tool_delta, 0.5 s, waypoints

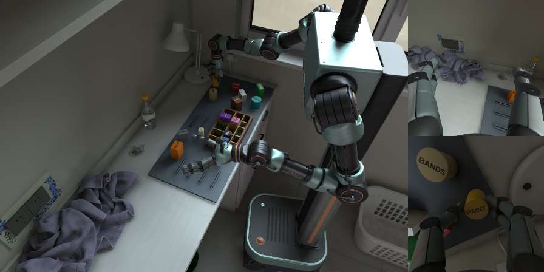R 56 1131 1460, 0 100 0, -57 0 82, 33, tips 0 -26 146, 12 25 147, -12 25 146. L -54 856 691, -96 19 18, 19 0 98, 126, tips 0 75 145, 12 -74 147, -12 -74 147. Base. Camera 1210, -1 74 67, 100 1 0

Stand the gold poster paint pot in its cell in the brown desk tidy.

R517421451500500491484t500512496i500491498m500492498 L500500499500500500500 B500500500
